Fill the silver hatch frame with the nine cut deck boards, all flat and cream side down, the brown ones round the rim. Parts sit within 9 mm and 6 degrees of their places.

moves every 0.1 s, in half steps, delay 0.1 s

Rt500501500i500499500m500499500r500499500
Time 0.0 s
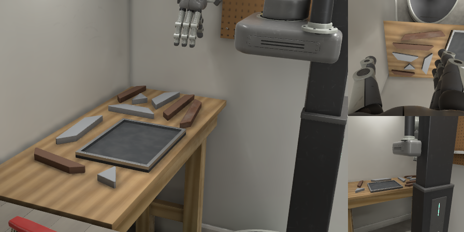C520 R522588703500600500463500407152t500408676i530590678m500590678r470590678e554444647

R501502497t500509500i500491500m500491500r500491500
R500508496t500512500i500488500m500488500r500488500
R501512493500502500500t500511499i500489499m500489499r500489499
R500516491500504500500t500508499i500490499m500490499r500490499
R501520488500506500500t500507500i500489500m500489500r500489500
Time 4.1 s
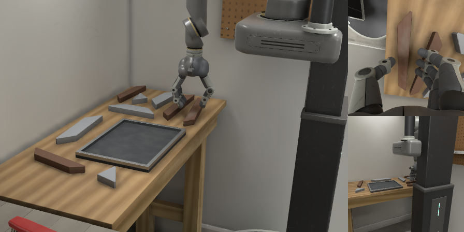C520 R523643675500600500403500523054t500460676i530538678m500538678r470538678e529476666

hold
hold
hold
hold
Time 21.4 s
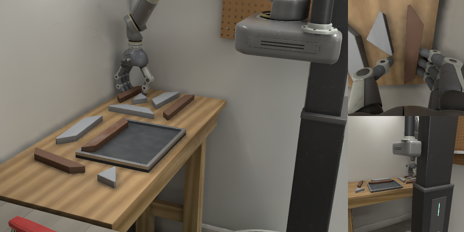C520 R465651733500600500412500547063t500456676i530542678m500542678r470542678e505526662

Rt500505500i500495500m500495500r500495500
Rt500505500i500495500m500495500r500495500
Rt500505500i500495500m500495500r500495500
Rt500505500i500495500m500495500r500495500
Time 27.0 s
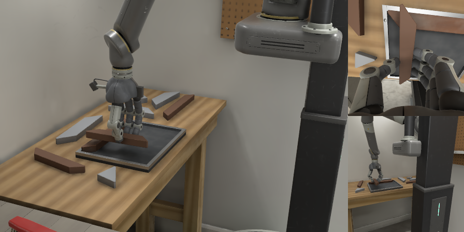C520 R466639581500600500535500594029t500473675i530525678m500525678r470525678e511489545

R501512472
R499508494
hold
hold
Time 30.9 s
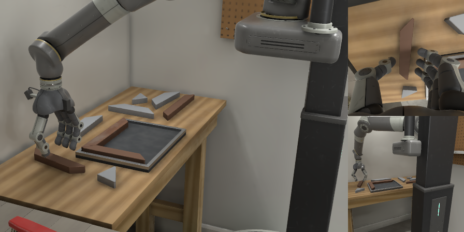C520 R419643567501600501556499583054t500461676i530537678m500538678r470537678e500520549

R500500500498502501500
hold
R500500500500500500500
R500502500t500504500i500495500m500496500r500496500
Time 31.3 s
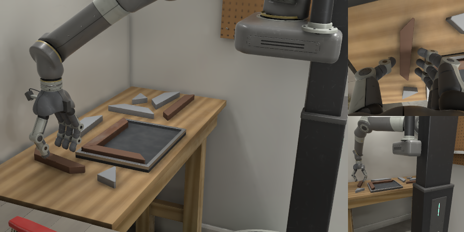C520 R419644566500600500557500582054t500461676i530537678m500538678r470537678e499520549

R502514499t500505500m500495500r500495500
R502528499t500505500i500495500m500495500r500495500
R502532499t500505500i500495500m500495500r500495500
R500526500t500505500i500495500m500495500r500495500
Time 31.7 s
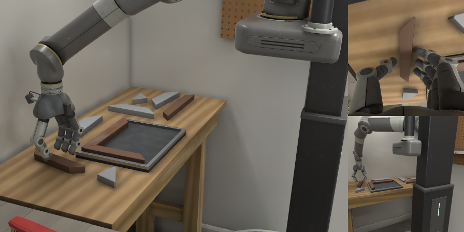C520 R419647566500600500556500583046t500464676i530533678m500534678r470533678e499523549

R500516500t500505500i500495500m500495500r500495500
R501508502t500505500i500495500m500495500r500495500
Rt500505500i500495500m500495500r500495500
Rt500505500i500495500m500495500r500495500
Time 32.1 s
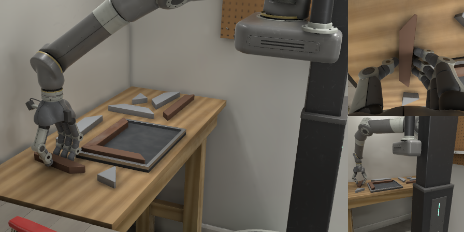C520 R419651566500600500557500582035t500470676i530527678m500528678r470527678e499526550

Rt500499500i500499500m500495500r500501500
Rt500504498i500498499m500498499r500499499
R500496500t500511496i500495498m500496498r500495498
R500490500t500518494i500492497m500493497r500491498
R500468500t500518494i500491497m500492497r500491498e508482489
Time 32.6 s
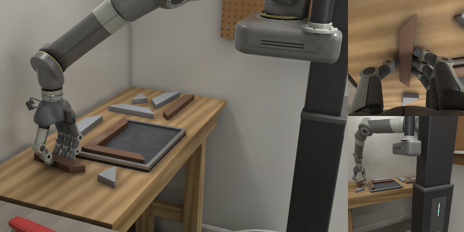C520 R419650566500600500557500582030t500472675i530525678m500525678r470525678e499525550

R500450500
R500444500m500491497
R500452500
R500472500
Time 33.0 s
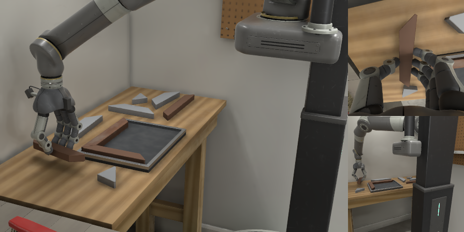C520 R419640566500600500556500583029t500472675i530525678m500525678r470525678e500519548

R500490500
hold
hold
R520500521
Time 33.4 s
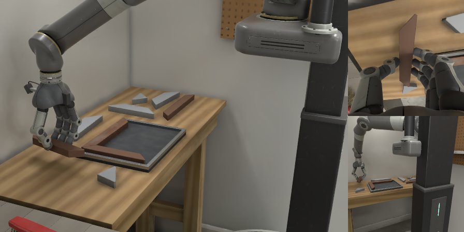C520 R419638566500600500557500582029t500472675i530525678m500525678r470525678e501517548

R543500543
R566498565500496500500
R579498583500492500500
R589498591500492500500e502444517
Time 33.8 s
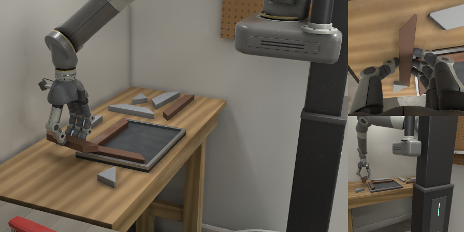C520 R429638577500600500555500584029t500472675i530525678m500525678r470525678e502510547

R590498590500492500500e499450523
R590498590501490497500
R589500591501490497500
R589500593502490499500
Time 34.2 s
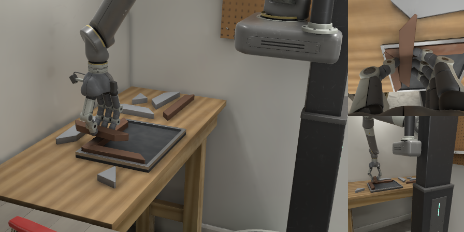C520 R449638597500600500549500587029t500472675i530525678m500525678r470525678e502498553

R591500592500490500500
R590498590499490498500e484466569
R589500591501492497500
R584502587502492499500
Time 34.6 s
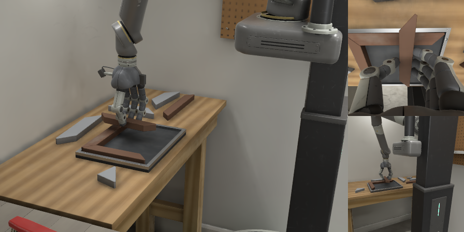C520 R469638617499600500542501591029t500472675i530525678m500525678r470525678e498488568

R578504579500492500500
R561510561
R539516540
R519514519
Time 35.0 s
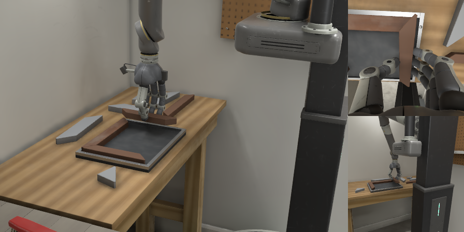C520 R484640633499600500538501592029t500472675i530525678m500525678r470525678e495484585

R507508505
hold
hold
R500500500
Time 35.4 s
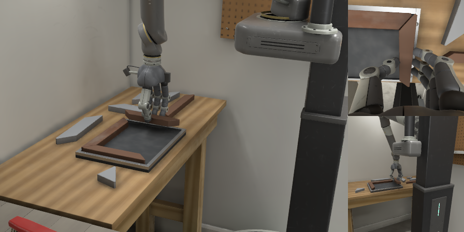C520 R485642634500600500538500592029t500472675i530525678m500525678r470525678e494486588

hold
hold
R500502500
R500506500e495512496
R501512502
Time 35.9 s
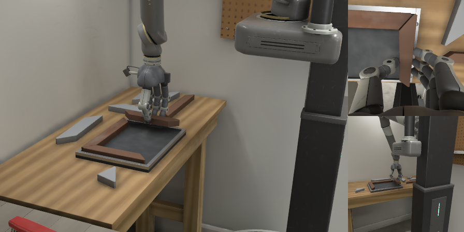C520 R485642634500600500538500592029t500472675i530525678m500525678r470525678e494486588

R500514500
R501516502
R501516502
R501514502
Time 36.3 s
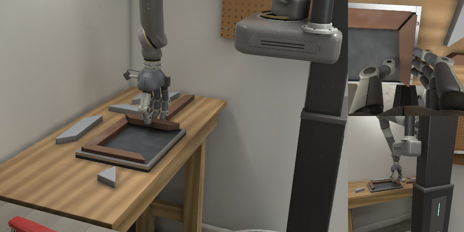C520 R486646634500600500538500592029t500472675i530525678m500525678r470525678e492489588

R501510502
Rm500492498r500491497
hold
hold
R501500502t500508498i500496499m500496499r500495499
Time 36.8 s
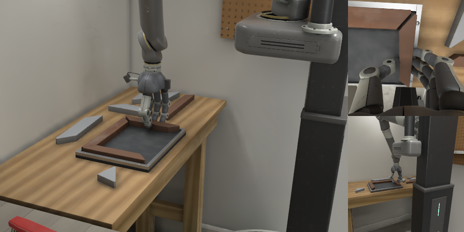C520 R486648635500600500538500592029t500472675i530525678m500525678r470525678e491491588

R501502502t500501500i500499500m500500499r500500501
Rt500499500i500502500m500502500r500502500
R500498500t500498500i500503500m500503500r500503500
R500496500t500497499i500504500m500504500r500505500
R500488500t500492500i500509500m500508500r500508500
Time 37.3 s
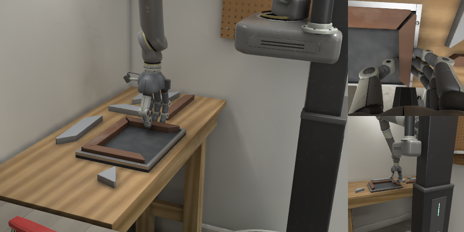C520 R486648635500600500538500592034t500470676i530526678m500527678r470527678e491491588

R500470500t500484500i500516500m500516500r500516500
R501452506500502500500t500485500i500516500m500516500r500516500
R505454545500512500500r500511500
R511468589499530498500t500494500
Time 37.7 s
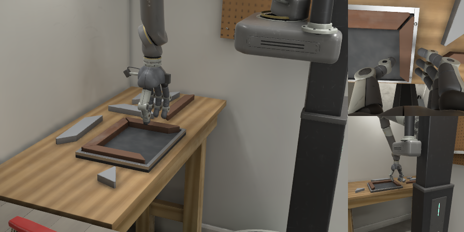C520 R486641635499600500539500592059t500458676i530540678m500540678r470540678e494486588

R513484615499554498500
R515494619500576500500
R517498618500584500500e480542553
R514498621500586500500e481550555
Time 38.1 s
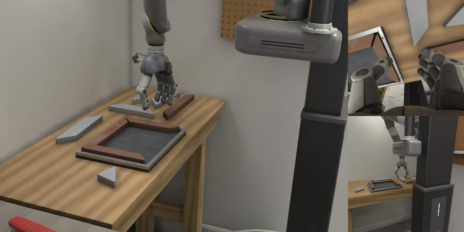C520 R488637657500600500571500571069t500453676i530545678m500545678r470545678e492488600

R514500621500586500500
R514500621503586501500
R516500620503584501500
R515502619500584500500
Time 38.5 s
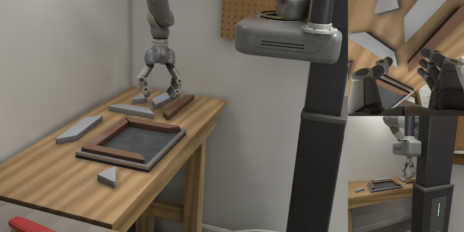C520 R492637684500600500599500512070t500453676i530545678m500545678r470545678e488499613

R514510612500574500500
R512516600503560501500
R509524570503538501500
R505530540501516502500
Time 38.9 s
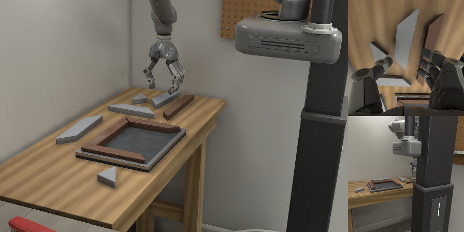C520 R495639709500600499591499458070t500453676i530545678m500545678r470545678e489512629

R500524518
R500512504503500501500e497514495
hold
hold
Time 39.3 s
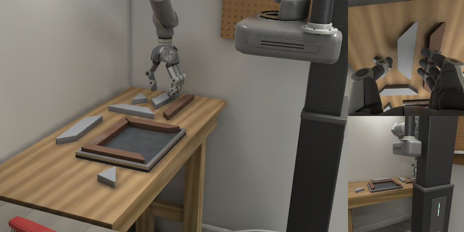C520 R495643714500600500587500451070t500453676i530545678m500545678r470545678e490518634

hold
hold
R499516498t500504500i500496500m500496500r500496500
R498532496t500505500i500495500m500495500r500495500
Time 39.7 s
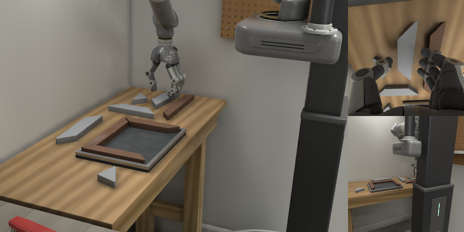C520 R495643714500600500587500451070t500453676i530545678m500545678r470545678e490518633

R499534498t500505500i500495500r500495500
R500526500t500505500i500495500m500495500r500495500
R500516500t500505500i500495500m500495500r500495500
R500508500t500505500i500495500m500495500r500495500
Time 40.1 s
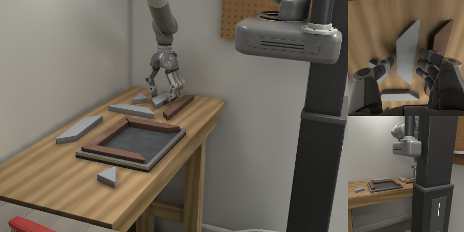C520 R495650714500600500587500451060t500457676i530540678m500541678r470540678e490522634

R500502500t500505500i500495500m500495500r500495500
Rt500505500i500495500m500495500r500495500
Rt500505500i500495500m500495500r500495500
Rt500501500i500495500m500495500r500494500
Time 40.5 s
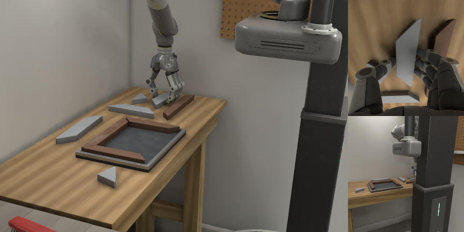C520 R495651714500600500587500451049t500462676i530535678m500535678r470535678e490523634

R500496500t500504499i500498499m500499500r500498499
R500488500t500511497i500496498m500497499r500496498
R500468500t500518495i500493498m500494498r500493498
R500450500t500519495i500491498m500492498r500491498
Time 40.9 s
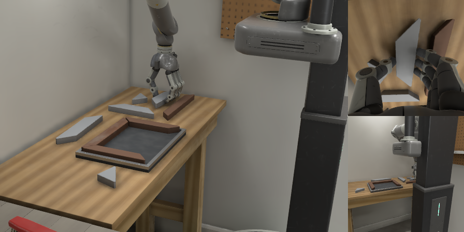C520 R495649714500600500587500451047t500463676i530533678m500533678r470533678e490522634

R500444500m500491498
R500452500i500490498r500490498
R500472500
hold
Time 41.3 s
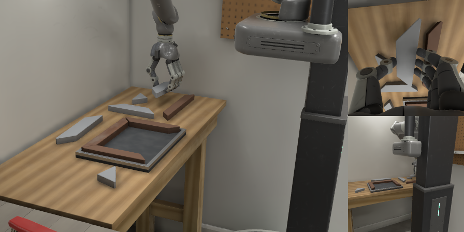C520 R495639714500600500587501451045t500464675i530533678m500533678r470533678e490514632

hold
hold
R493500474500498500500
R485500442500496500500
R475498409500488500500e482480423
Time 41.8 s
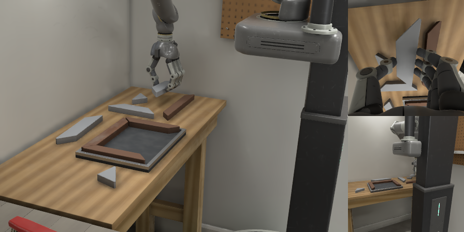C520 R495638712500600500587500452045t500464675i530533678m500533678r470533678e489513630

R470498387499480498500
R467500377499474498500
R468500374500470500500
R468498374500468500500
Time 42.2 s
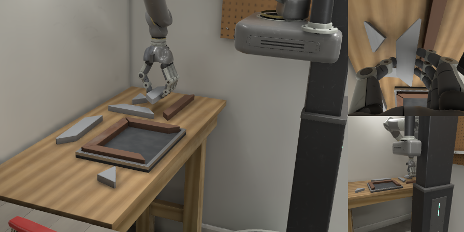C520 R489638689500600500593500464045t500464675i530533678m500533678r470533678e486507612

R468500374499468498500e508474403
R468500374499468498500e513476405
R468500374498468501500e519478407
R467498377498468501500
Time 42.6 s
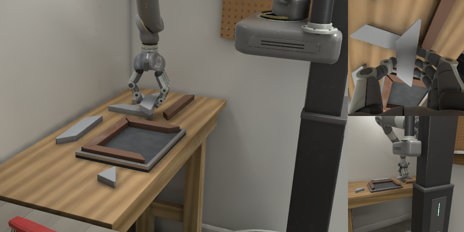C520 R482638661500600501599500488045t500464675i530533678m500533678r470533678e488500590

R467498377499468498500
R469500376499468498500
R469500376498468501500
R469500376498470501500
